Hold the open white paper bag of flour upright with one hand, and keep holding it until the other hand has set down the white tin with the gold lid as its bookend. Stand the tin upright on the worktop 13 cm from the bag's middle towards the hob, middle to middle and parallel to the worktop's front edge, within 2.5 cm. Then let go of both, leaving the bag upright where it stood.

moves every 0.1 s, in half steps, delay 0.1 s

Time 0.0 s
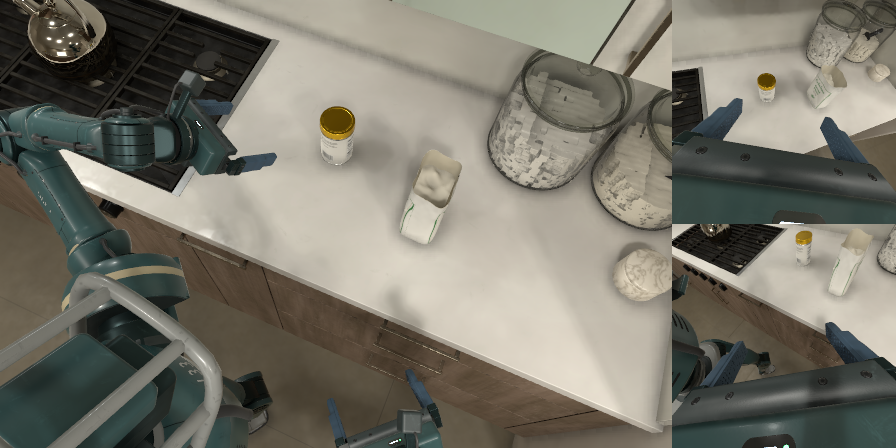C565 R507691275478562575595495532110e524715187 L460669371559563551562506421110e368670372

hold
R503506512500502500500 L504506507
R510514529503506501500 L512516521
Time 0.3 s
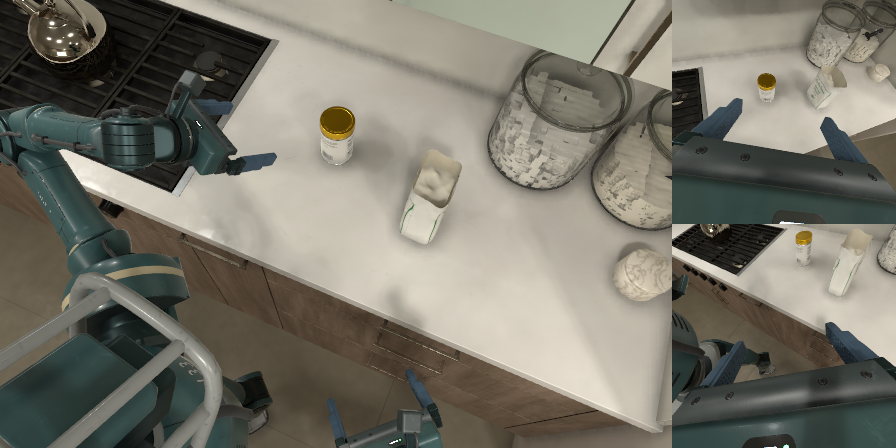C565 R507691275478562575595495532110e524715187 L460669371559563551562506421110e368670372

R519528554503514501500 L521534539
R527540580506520501500 L529550555
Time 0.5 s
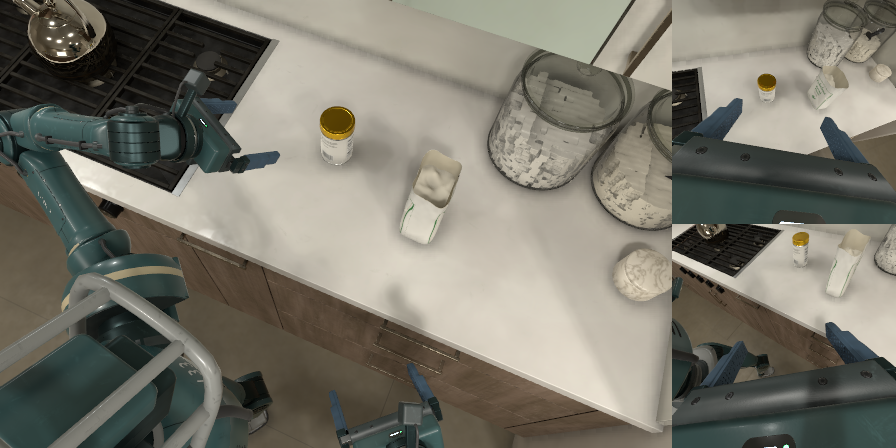C565 R508693279480561577596495529110e524716189 L462671374559563551562506421110e368670372

R533548596506524501500 L534564562500498500500
R535550599507526503500 L534570562502496499500
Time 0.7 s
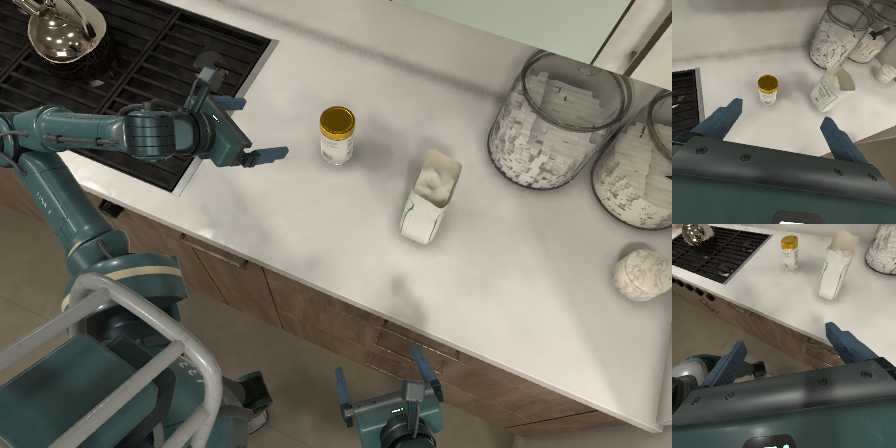C565 R511697288486560579597495522110e524718192 L465677380559563550562505421110e367672371

R535550599507526503500 L532574558501494497500
R535550599508526502500 L528578553502490496500
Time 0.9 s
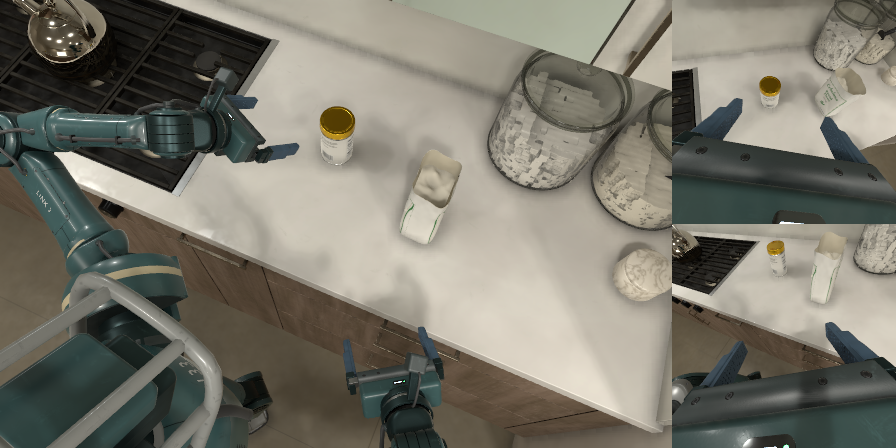C565 R514703298492558581599496513110e524721198 L469684386558563551563505422110e366671371

R535550599507526500500 L528582549502490496500
R535550599507526500500 L525586546499490496500
